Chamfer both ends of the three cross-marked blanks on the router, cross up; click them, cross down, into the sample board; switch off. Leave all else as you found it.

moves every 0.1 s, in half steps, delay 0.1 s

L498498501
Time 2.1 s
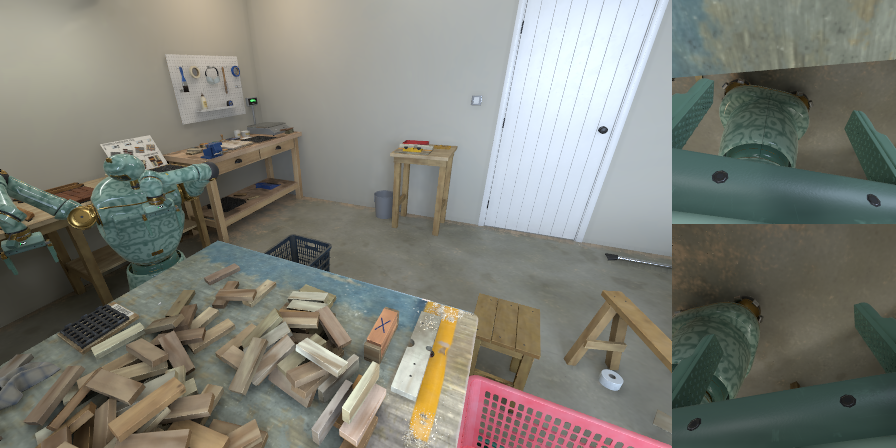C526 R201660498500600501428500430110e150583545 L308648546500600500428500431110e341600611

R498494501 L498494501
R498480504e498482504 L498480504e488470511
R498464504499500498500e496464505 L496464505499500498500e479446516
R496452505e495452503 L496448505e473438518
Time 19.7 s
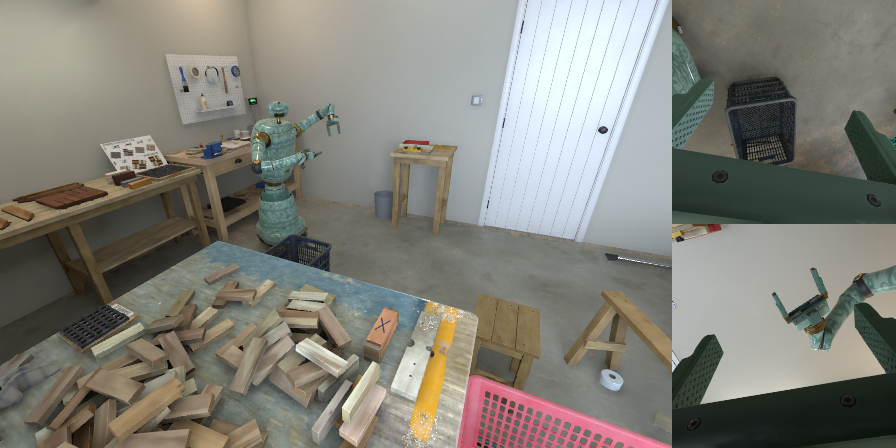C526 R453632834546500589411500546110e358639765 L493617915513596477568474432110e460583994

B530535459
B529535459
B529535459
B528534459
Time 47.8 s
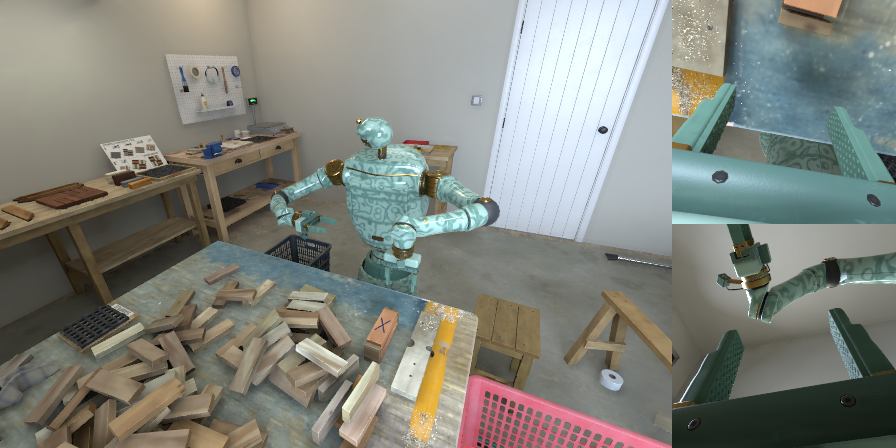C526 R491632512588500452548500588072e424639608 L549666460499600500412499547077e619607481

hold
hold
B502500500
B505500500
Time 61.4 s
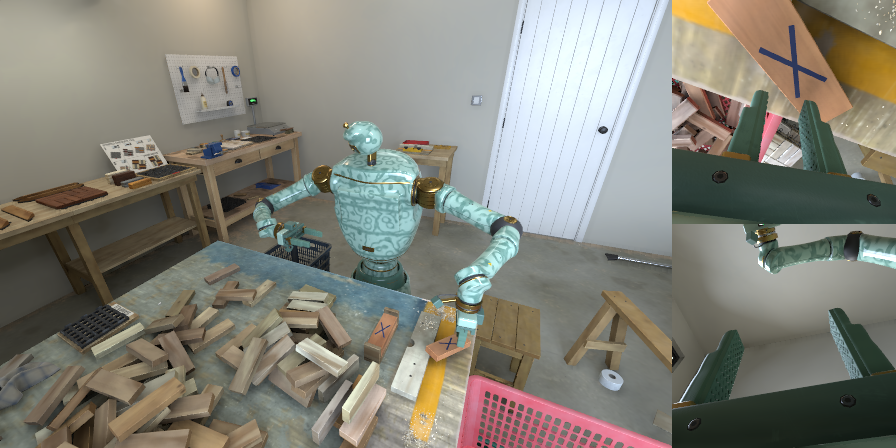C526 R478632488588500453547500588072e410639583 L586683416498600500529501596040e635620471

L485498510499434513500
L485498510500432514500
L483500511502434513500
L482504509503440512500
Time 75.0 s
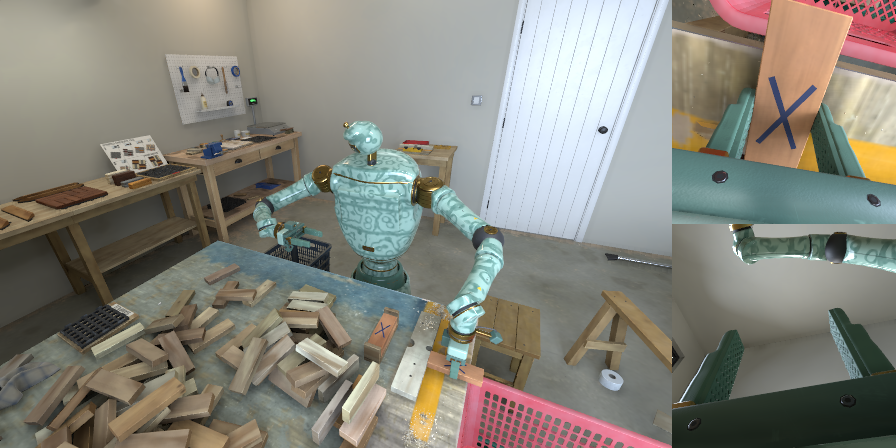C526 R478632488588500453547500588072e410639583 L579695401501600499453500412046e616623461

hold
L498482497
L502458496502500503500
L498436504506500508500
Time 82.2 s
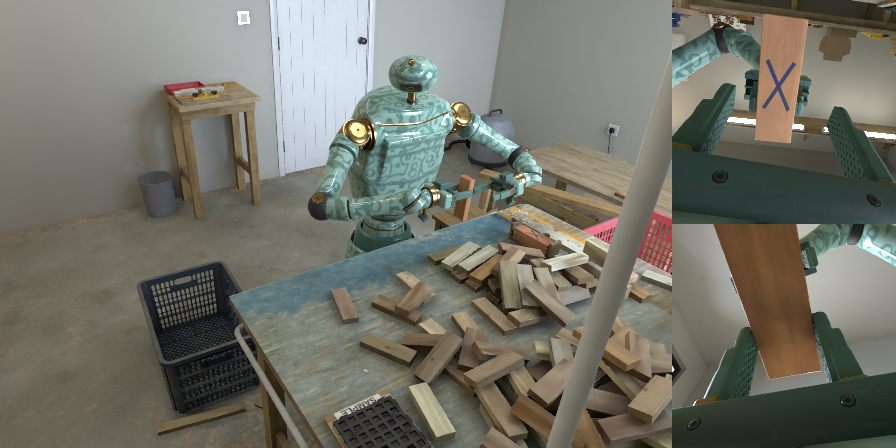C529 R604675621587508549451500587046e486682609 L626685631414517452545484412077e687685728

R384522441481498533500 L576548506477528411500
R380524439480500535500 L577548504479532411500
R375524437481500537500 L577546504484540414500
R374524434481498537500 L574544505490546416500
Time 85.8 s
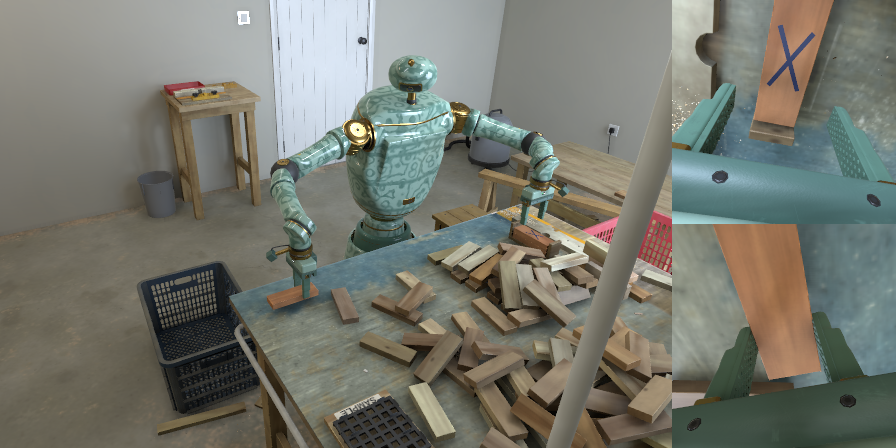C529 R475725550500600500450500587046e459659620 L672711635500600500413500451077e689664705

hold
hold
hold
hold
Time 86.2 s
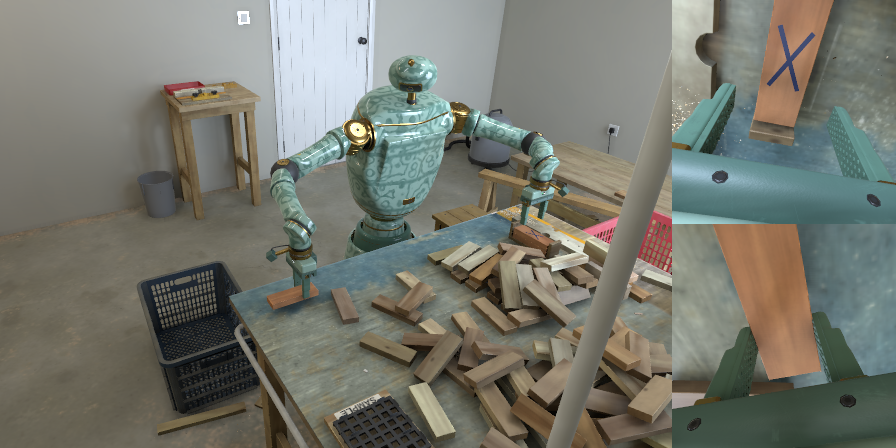C529 R475725550500600500450500587046e459659620 L672711635500600500413500451077e689664705

hold
hold
hold
hold
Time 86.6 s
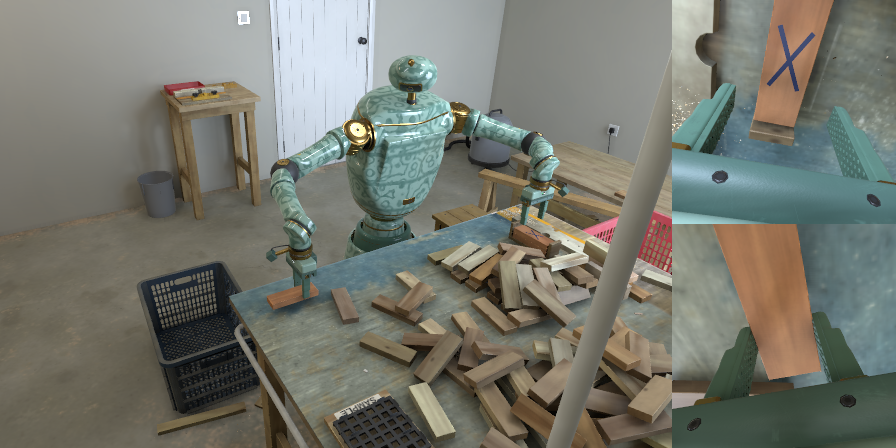C529 R475725550500600500450500587046e459659620 L672711635500600500413500451077e689664705

hold
hold
hold
hold
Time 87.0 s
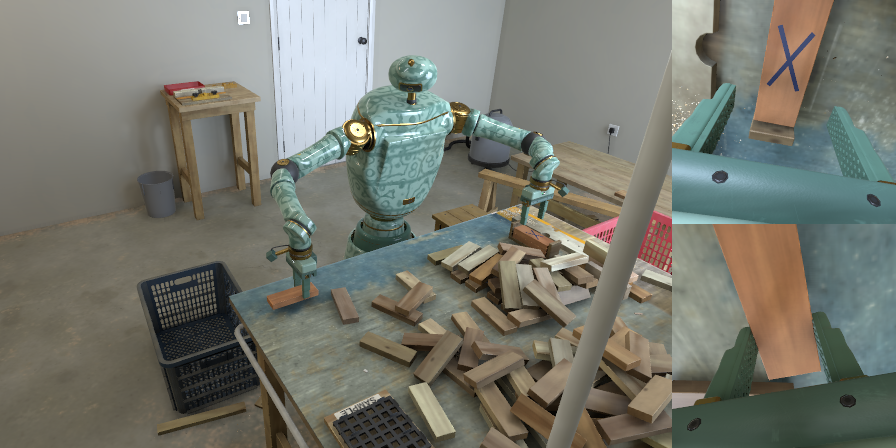C529 R475725550500600500450500587046e459659620 L672711635500600500413500451077e689664705

hold
hold
hold
hold
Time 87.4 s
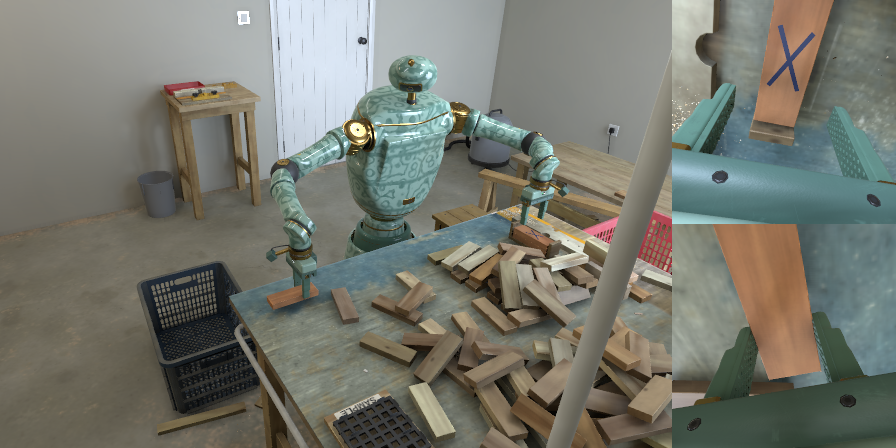C529 R475725550500600500450500587046e459659620 L672711635500600500413500451077e689664705

hold
hold
hold
hold
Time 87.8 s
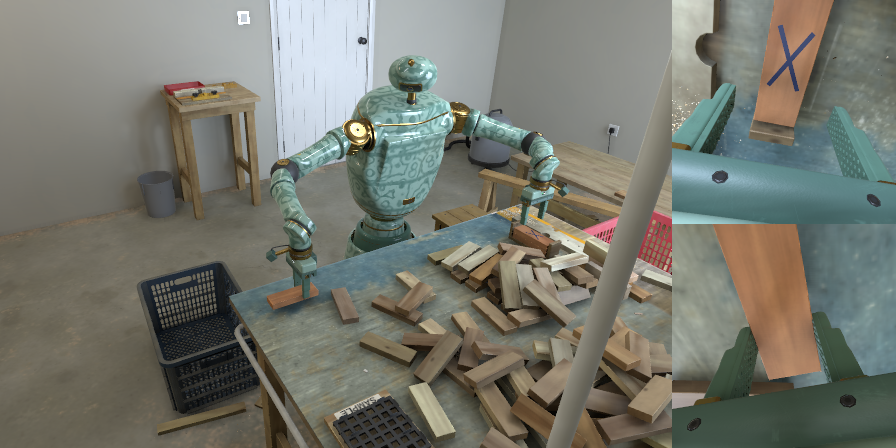C529 R475725550500600500450500587046e459659620 L672711635500600500413500451077e689664705

hold
R500502500
R500508500
R499510502
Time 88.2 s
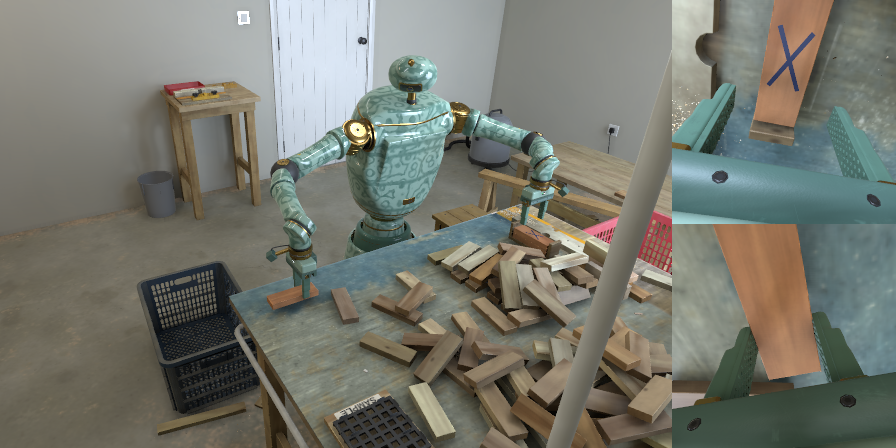C529 R475726550500600500450500587046e459659619 L672711635500600500413500451077e689664705

R499510502
R500508500
R500508500
R500510500
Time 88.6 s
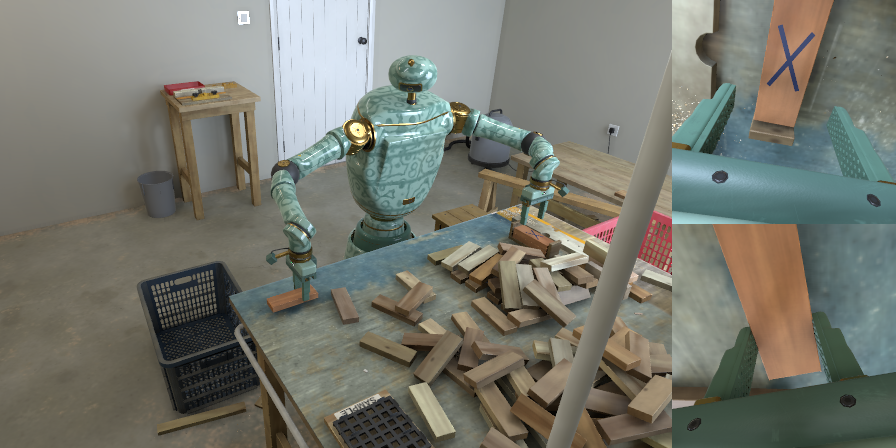C529 R475728550500600500450500587046e459660619 L672711635500600500413500451077e689664705

R499510502
R499508502
R500508500
R500508500
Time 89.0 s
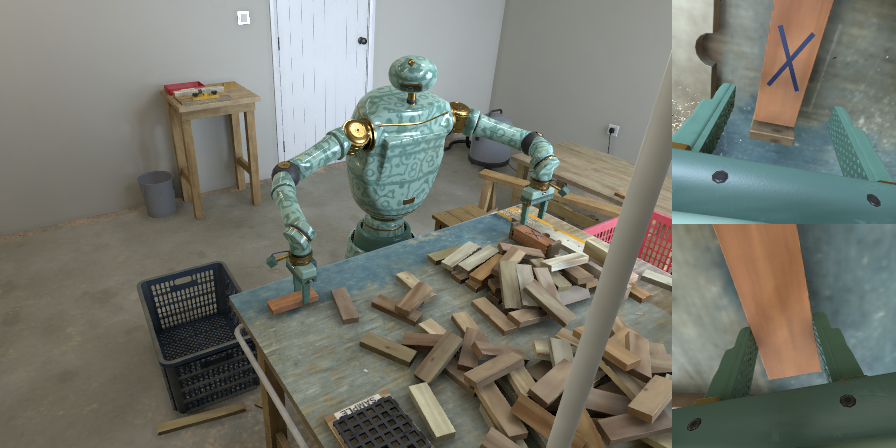C529 R475730550500600500450500587046e459661619 L672711635500600500413500451077e689664705

R500508500
R499508502
R499498502
hold
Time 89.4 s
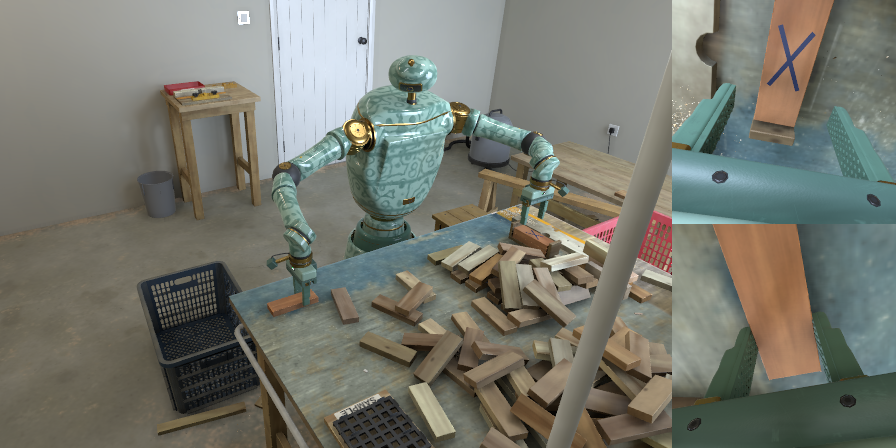C529 R475732550500600500450500587046e460662619 L672711635500600500413500451077e689664705

hold
hold
hold
hold
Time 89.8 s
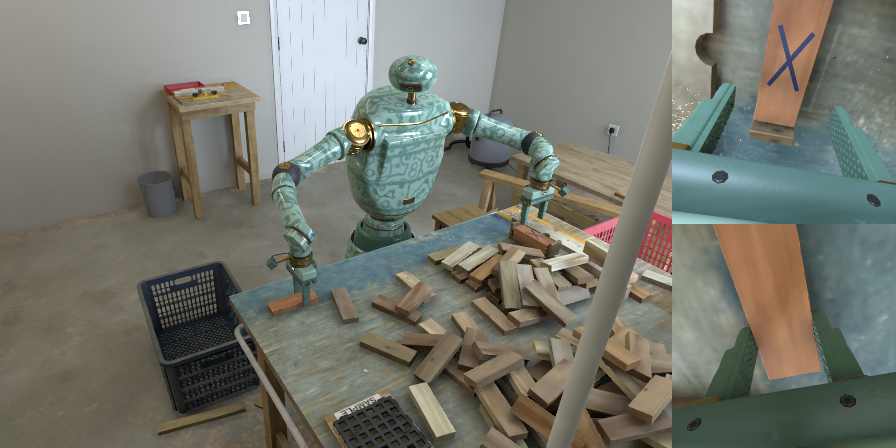C529 R475732550500600500450500587046e460662619 L672711635500600500413500451077e689664705

hold
hold
hold
R500498500500500500518
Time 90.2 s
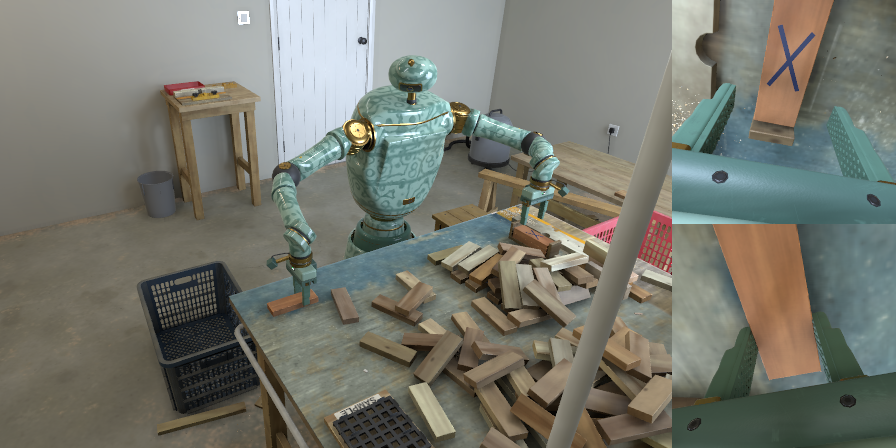C529 R475732550500600500450500587046e460662619 L672711635500600500413500451077e689664705

hold
hold
hold
hold
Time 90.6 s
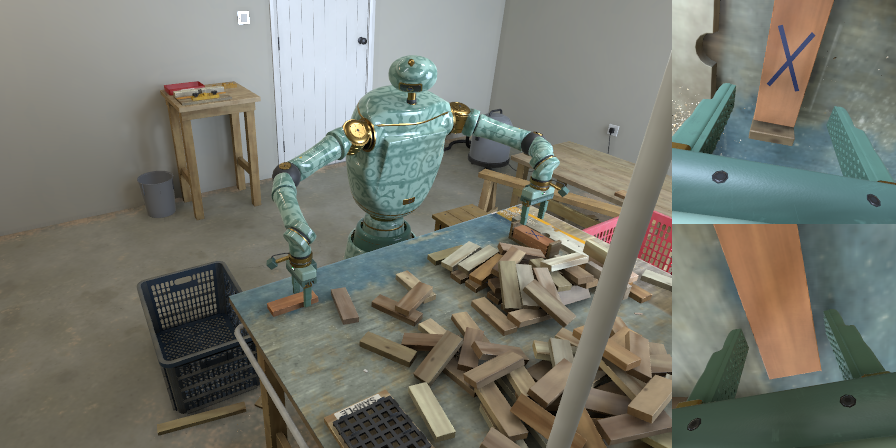C529 R475732550500600500450500587064e460662619 L672711635500600500413500451077e689664705

R499482502 L506508492
R501458503 L512520479
R516434509501500494500 L513536475
R541418521506500487507 L511548481
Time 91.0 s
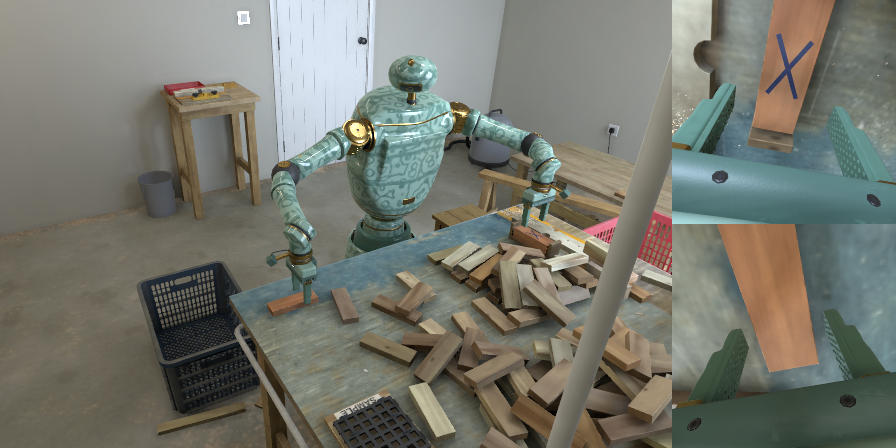C529 R475728550500600500450500587064e459660619 L674713633500600501413500451077e688665703

R567420537512500479500 L507548490
R592434548518498471500 L504540495
R608446558520498465500 L501526498
R619452562522500462500 L500510500498498499460
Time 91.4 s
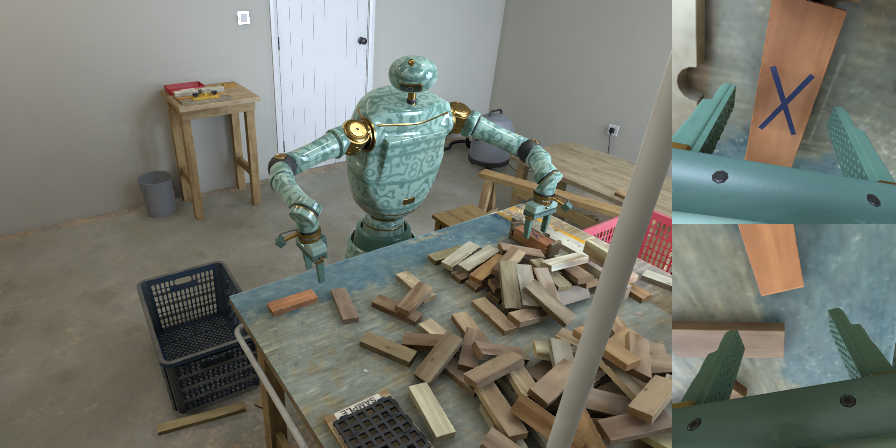C529 R488712557514599507450500587071e456655621 L675723630500600501413500451077e685671702

R622452564523500460500 L499502502498500499460
R626452566523500460500 L501500503500500500460
R626452566523500460500 L499500502500500500490
R628454567523500458500 L499500502500500500490
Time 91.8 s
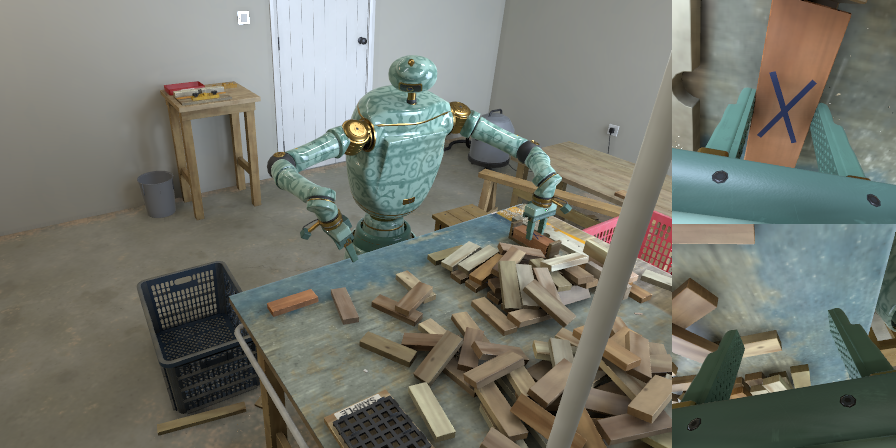C529 R513702571539590522450500587071e456654621 L675724630500600500413500450046e685672702

R629454565523498458500 L499500502500500500490
R629454565523498458500
R626454566523500458500 L500500500
R626454566524500456500
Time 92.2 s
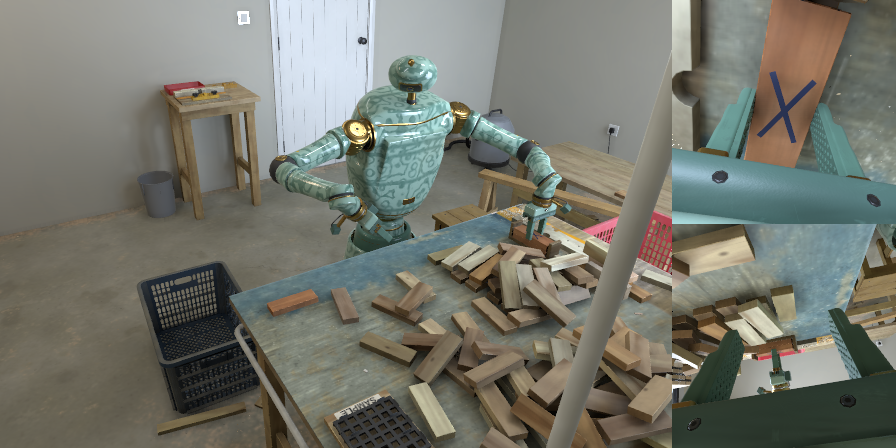C529 R540693585561570536449500586071e458657620 L675724630500600500413500450046e685672702

R624454565523500458500 L500484500
R625454563523500458500 L502464501
R624450565522500457500e541544477 L512442512500510500500
R622452564522502457500e549556478 L525432527500524500500
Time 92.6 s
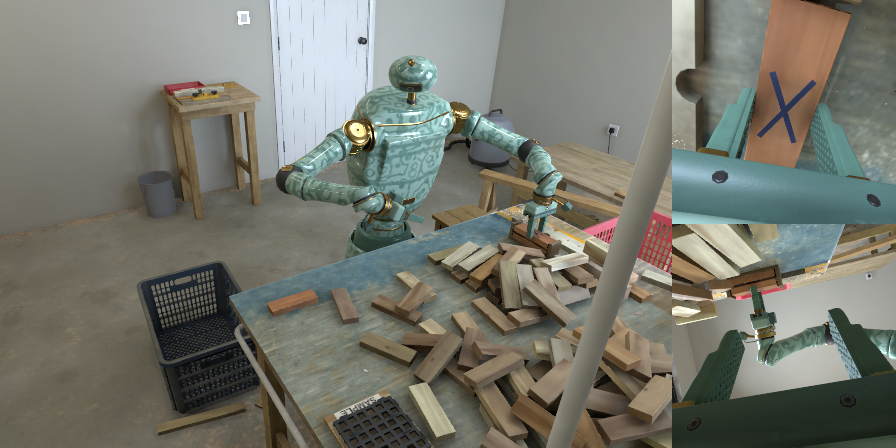C529 R565683599578543546449500586071e464664616 L675721630500600500413500450046e686670702

R615454561520502461500e564580485 L548448548500546500500
R606458557521500463500e575596494 L569478566500566500500
R587464546518500469500e568580500 L581500578502576501500
R564472533513502477500e552554502 L584506582503578499500
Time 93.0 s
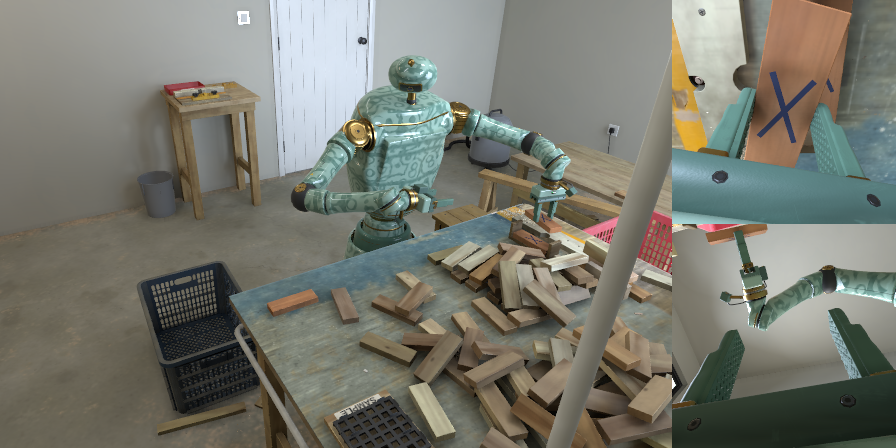C529 R589674612585513551449500586071e477679613 L685711639500600499402500480046e691666711

R536484518507502485500 L584508582501578498500
R514494508 L583508579500578500500
R504498502 L578512575500576500500
L573516571501574498500
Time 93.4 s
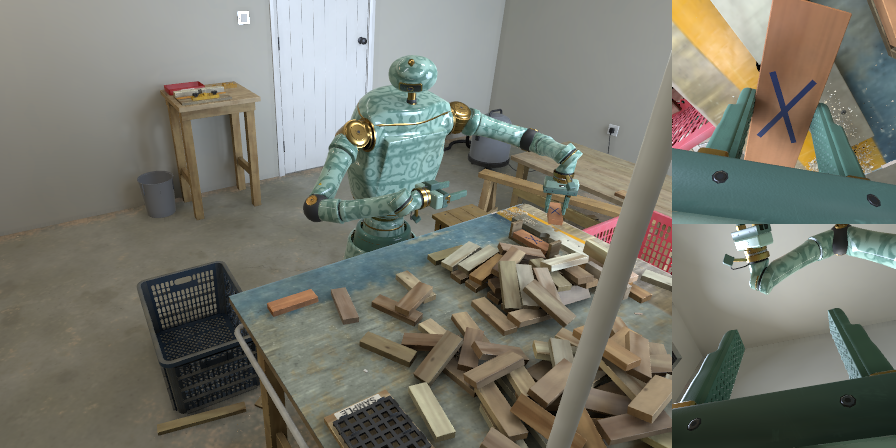C529 R598670617586500551449501586071e484687613 L702713657499600500407500537046e694668728

L565528560501568498500
L551542547501560498500
L533548528501548498500
L518544515499532497500
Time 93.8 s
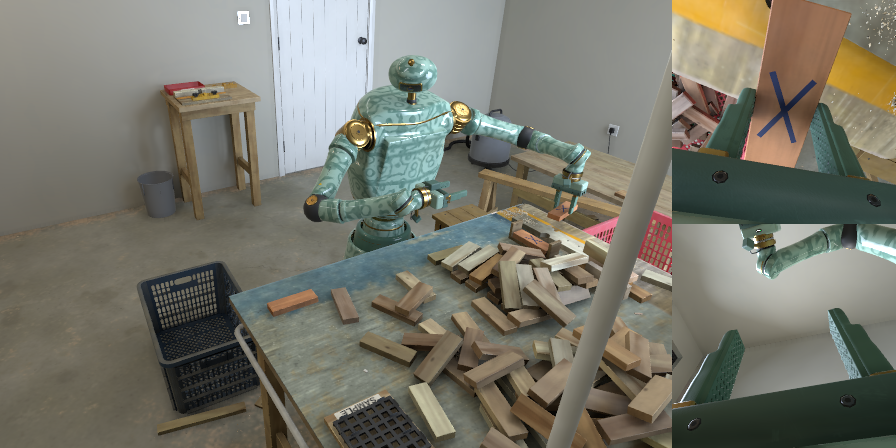C529 R598670617586500551449500586071e485687613 L716720670499600500436499577046e693670738

L506528505498518499500
L503510503
L500500500
hold
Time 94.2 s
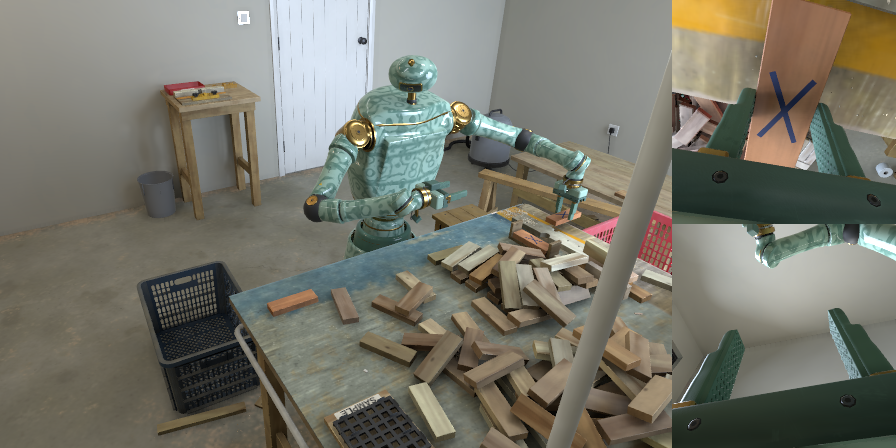C529 R598670617586500551449500586071e485687613 L719726672500600500449500586046e692672740

hold
hold
hold
R499500502
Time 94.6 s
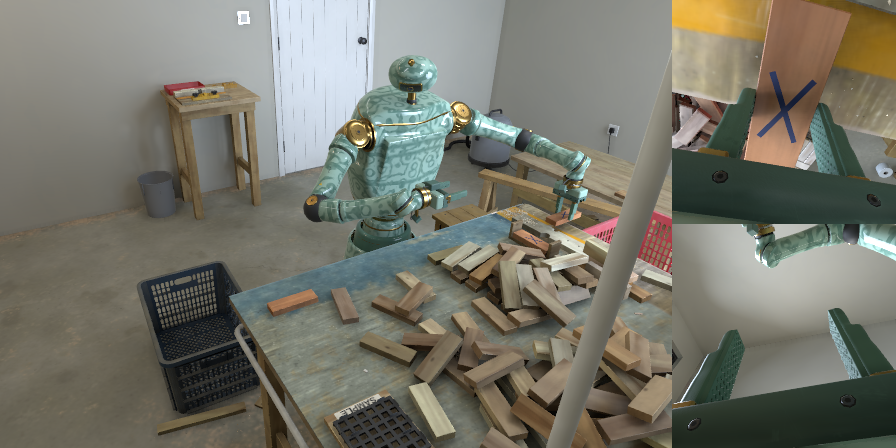C529 R598670617586500551449500586071e485687613 L719726672500600500449500586046e692672740

hold
hold
hold
hold
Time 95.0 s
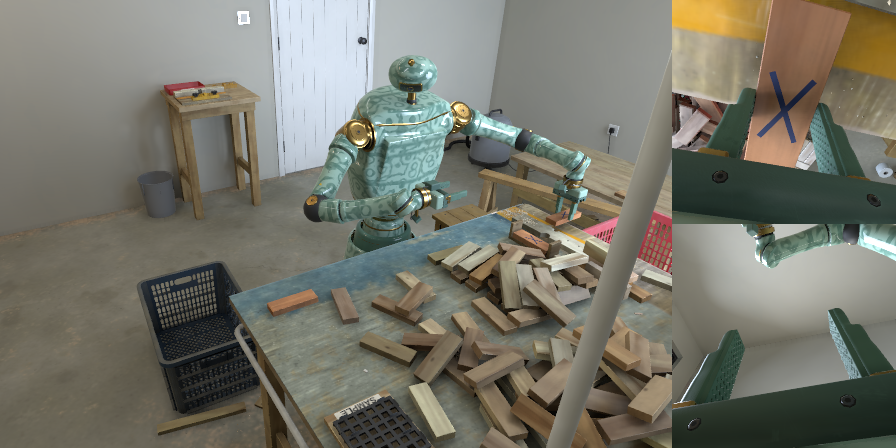C529 R598670617586500551449500586071e485687613 L718726672500600500449500586046e692672740

hold
L499514502502500501500
L497530501
L495534498
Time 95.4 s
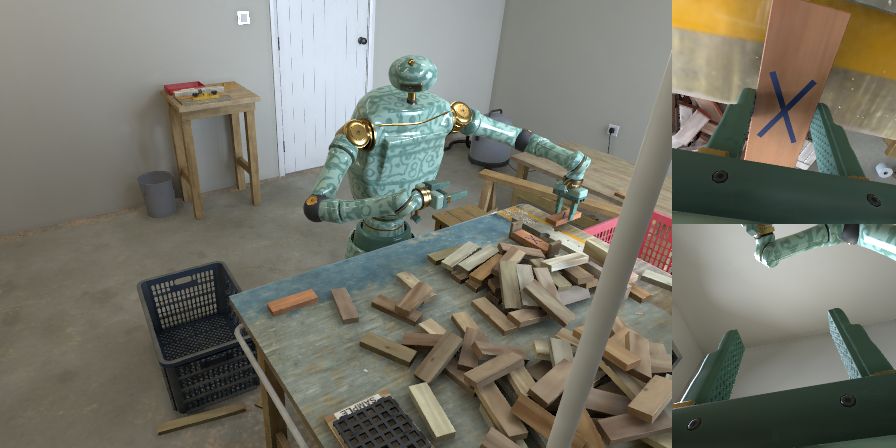C529 R598670617586500551449500586071e485687613 L718727672500600500449500586046e692673739

L491524496
L495512498
hold
hold
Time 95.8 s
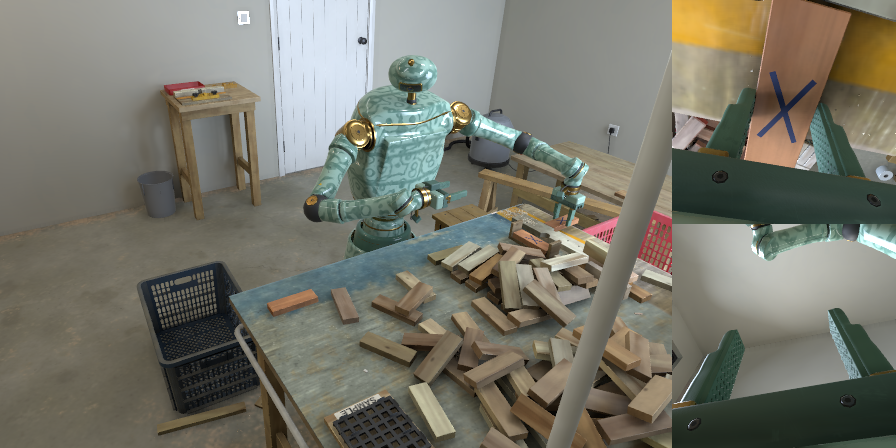C529 R598670617586500551449501586071e485687613 L717733671500600500449500586046e691675739

R500500500 L497504501
hold
L496504498
L495504496
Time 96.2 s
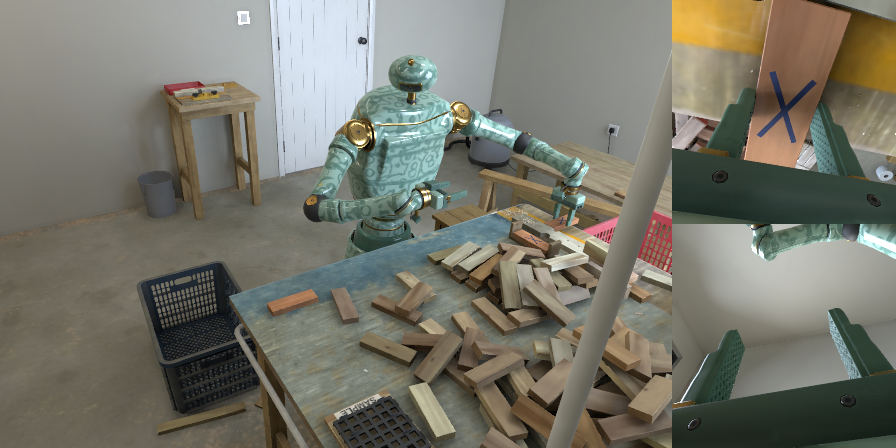C529 R598670617586500551449500586071e485687613 L717733671500600500449500586046e691675739

L497504492501500498500
L500504489
L503504488
L503504488
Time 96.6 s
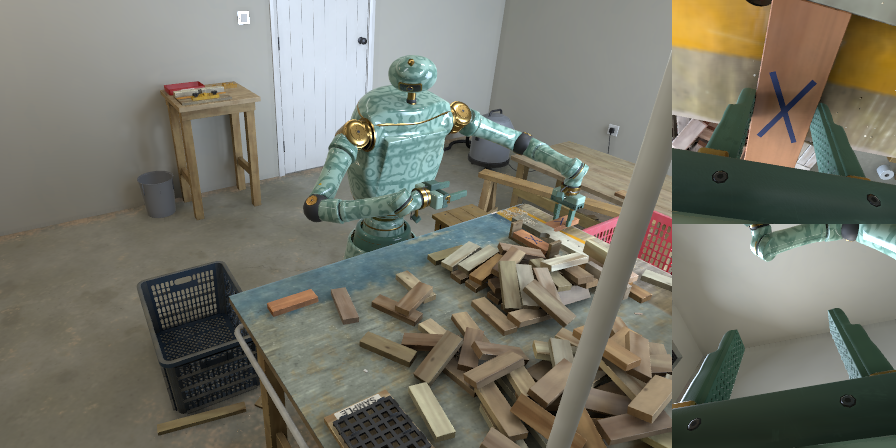C529 R598670617586500551449501586071e485687613 L717733670500600501449500586046e691676737

L503504488
L504504486
L502504486
L502504486
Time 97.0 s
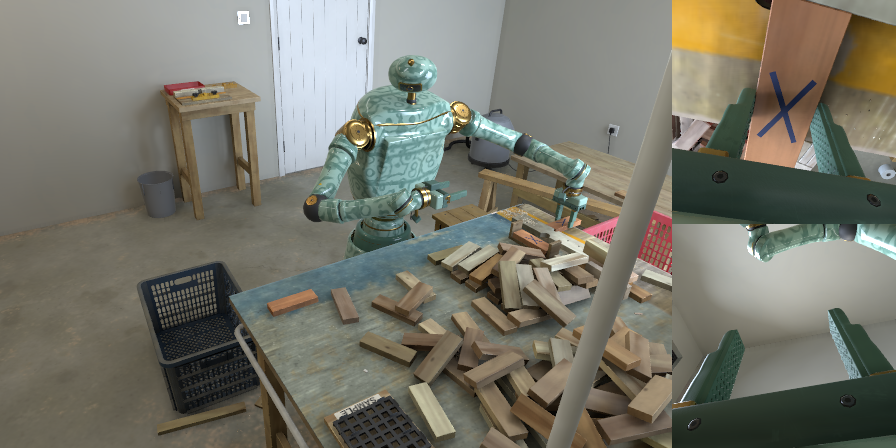C529 R598670617586500551449501586071e485687613 L718733668500600501450500586046e691676735

L504504486
L504504486
L502504486
L502504486
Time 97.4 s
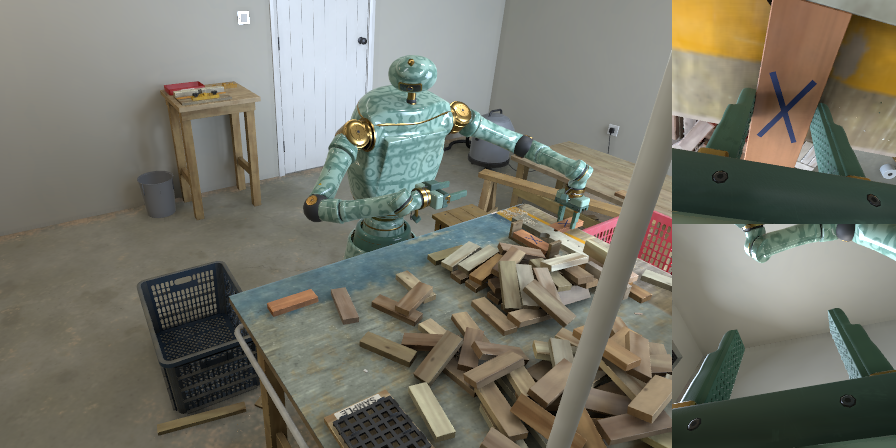C529 R598670617586500551449501586071e484687613 L720733666501600501450500586046e691677732

L502504486
L502504486
L503504484
L503504484
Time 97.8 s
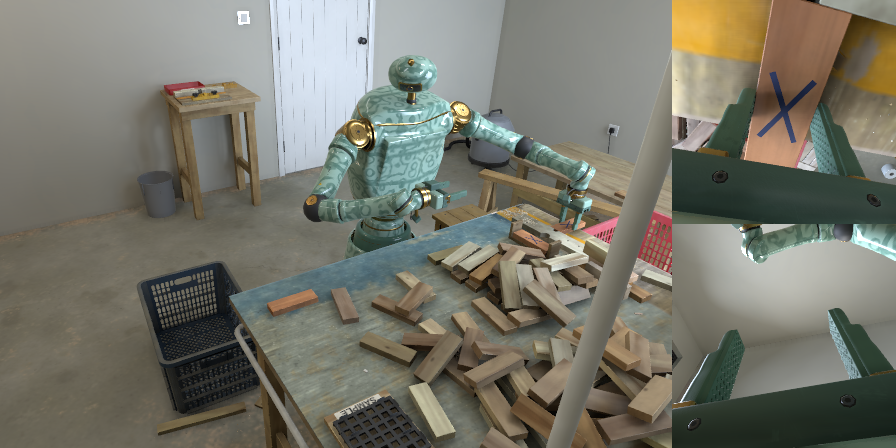C529 R598670617586500551449501586071e485687613 L721733664501600501450499587046e691677729

L502504486
L502504486
L502504486
L503506484
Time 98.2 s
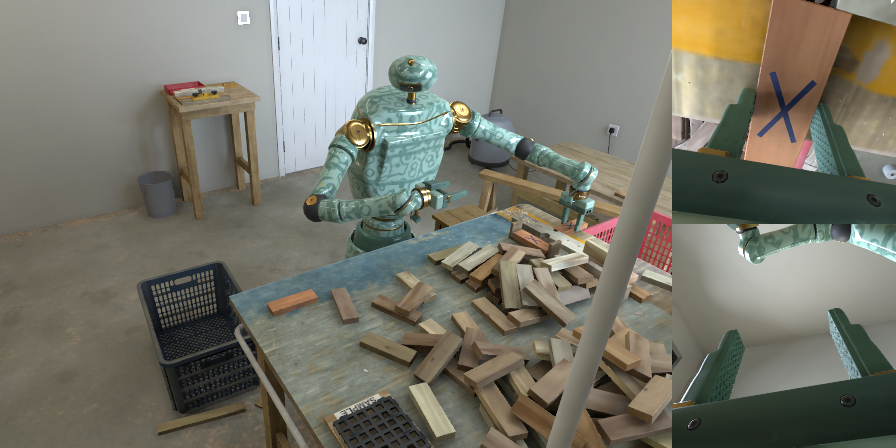C529 R598670617586500551449501586071e484687613 L722733661501600501450499586046e690677726

L502506486
L502506486
L502506486
L503506484
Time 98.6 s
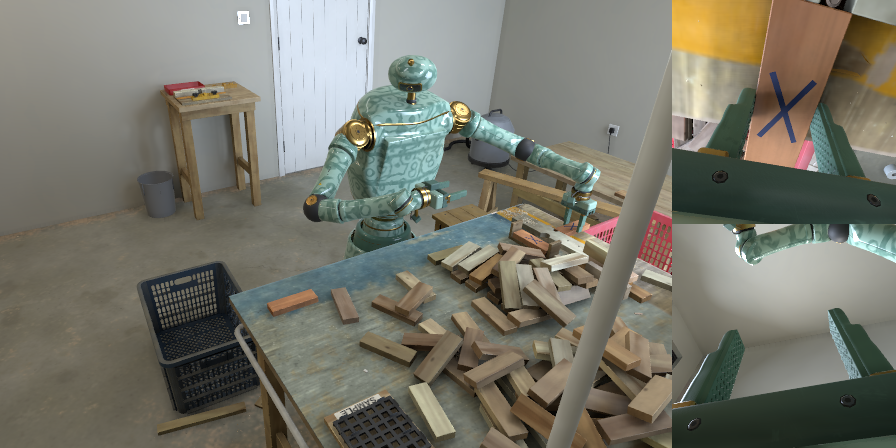C529 R598670617586500551449501586071e484687613 L723733659501600501450499586046e690677723

L503506484
R500500500 L502506486
L502506486
L502506486
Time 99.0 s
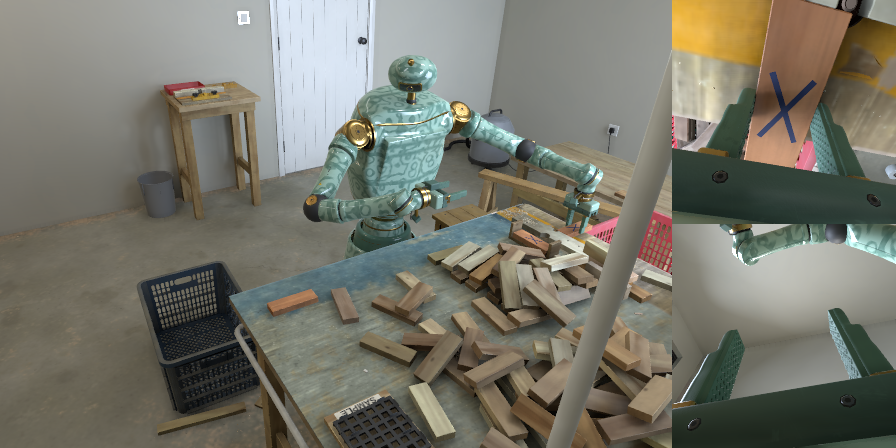C529 R598670617586500551449501586071e484687613 L725733657501600501450499586046e689677720

L500506489
hold
hold
L505494502499486502500
